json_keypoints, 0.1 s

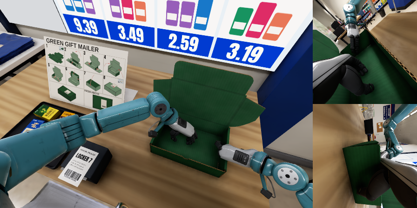R 466 -125 32, 64 23 -73, -12 97 20, 4, tips 13 23 123, 21 41 122, 4 42 123. L 450 23 17, 1 0 -100, -16 99 0, 38, tips 15 -22 124, 21 -75 125, 4 -75 125. Base. Head 19 50. Camera 143 25 595, 61 21 -77, 33 -94 0
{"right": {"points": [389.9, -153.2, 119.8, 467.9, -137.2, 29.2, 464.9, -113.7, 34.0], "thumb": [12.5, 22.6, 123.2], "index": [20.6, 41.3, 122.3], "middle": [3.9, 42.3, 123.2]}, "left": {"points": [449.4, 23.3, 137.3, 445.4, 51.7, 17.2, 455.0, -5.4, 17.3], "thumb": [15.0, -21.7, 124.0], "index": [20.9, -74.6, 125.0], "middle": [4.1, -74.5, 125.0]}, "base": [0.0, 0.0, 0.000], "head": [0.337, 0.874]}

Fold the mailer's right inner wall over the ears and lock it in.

{"right": {"points": [388.8, -146.2, 106.5, 467.4, -135.1, 16.0, 464.8, -115.4, 18.4], "thumb": [17.6, 48.9, 115.7], "index": [17.3, 25.0, 113.0], "middle": [5.6, 35.3, 119.0]}, "left": {"points": [449.9, 25.1, 130.3, 445.2, 55.0, 10.4, 455.1, -4.6, 10.3], "thumb": [15.1, -19.6, 124.6], "index": [21.0, -74.0, 125.3], "middle": [4.1, -74.2, 125.5]}, "base": [-0.1, -0.1, 0.000], "head": [0.340, 0.874]}
